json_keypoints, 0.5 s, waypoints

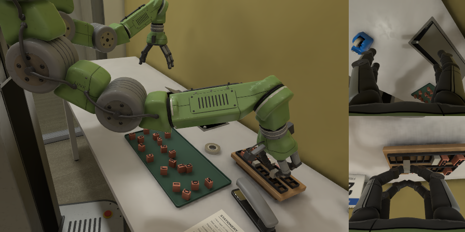R 646 -281 83, 45 11 -89, -24 97 0, 8, tips 18 -11 146, 18 12 146, -18 5 143, -18 -5 143. L 409 421 162, 0 0 -100, 86 -50 0, 126, tips 18 74 147, 18 -74 147, -18 -74 147, -18 74 147. Base. Camera 233 -717 504, 21 85 -48, 98 -21 6
{"right": {"points": [592.3, -294.5, 189.4, 649.5, -294.7, 83.0, 642.9, -267.8, 83.0], "thumb": [18.0, -11.4, 145.5], "index": [18.4, 12.3, 145.6], "middle": [-18.4, 4.8, 143.1], "ring": [-18.4, -5.2, 142.9]}, "left": {"points": [409.4, 421.2, 281.7, 472.4, 384.5, 161.6, 346.0, 457.8, 161.8], "thumb": [18.4, 74.0, 146.6], "index": [18.4, -74.1, 146.5], "middle": [-18.4, -74.1, 146.5], "ring": [-18.4, 74.1, 146.5]}, "base": [0.0, 0.0, 0.000]}

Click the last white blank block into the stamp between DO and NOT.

{"right": {"points": [591.0, -294.9, 174.7, 647.3, -291.4, 68.3, 642.5, -271.9, 68.3], "thumb": [18.1, 16.6, 129.1], "index": [18.4, -27.3, 119.0], "middle": [-18.4, -27.3, 120.0], "ring": [-18.4, 27.0, 120.8]}}
